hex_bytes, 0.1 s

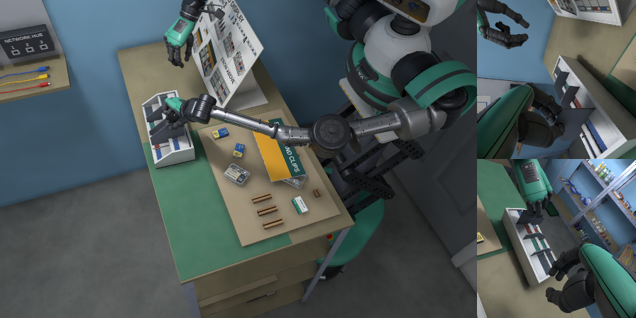R -158 877 1000, -1 100 -1, -62 -1 -78, 17, tips 15 31 124, 23 63 125, 7 63 125, -10 40 66, -21 38 59. L -183 940 775, -52 85 -11, 23 2 -97, 0, tips 15 -40 123, 24 -54 124, 6 -53 125, -10 -43 56, -22 -42 51. Base. Camera 1926, 2 82 57, 100 -3 0

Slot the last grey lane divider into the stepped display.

800800800800800800D0580080080080080080080080080080080080080080080081B801818800800800FFF800800800800800800800800800800800800800800800800800800
